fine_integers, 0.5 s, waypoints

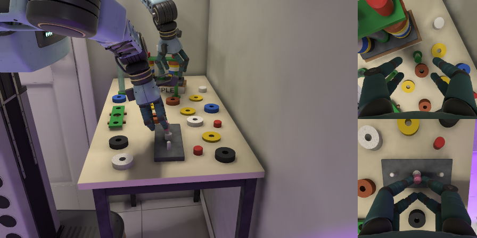R 405 -95 63, 27 2 -96, 7 -100 0, 9, tips 19 -12 130, 19 13 130, -19 6 128, -19 -6 127. L 440 254 120, 11 23 -97, 89 -45 0, 58, tips 19 37 131, 19 -37 131, -19 -37 131, -19 37 131. Base. Camera 467 -795 424, -1 90 -44, 100 1 0
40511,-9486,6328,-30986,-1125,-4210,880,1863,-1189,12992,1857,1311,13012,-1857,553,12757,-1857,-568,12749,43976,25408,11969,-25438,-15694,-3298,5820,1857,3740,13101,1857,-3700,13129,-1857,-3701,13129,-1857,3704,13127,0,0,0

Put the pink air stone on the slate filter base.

40511,-9486,5128,-30998,-1121,-4148,0,1860,90,12418,1857,-859,11836,-1857,-802,11995,-1857,793,11980,44048,25390,11907,-25441,-15698,-3292,5870,1857,3761,13102,1857,-3736,13130,-1857,-3735,13130,-1857,3740,13128,10,9,0
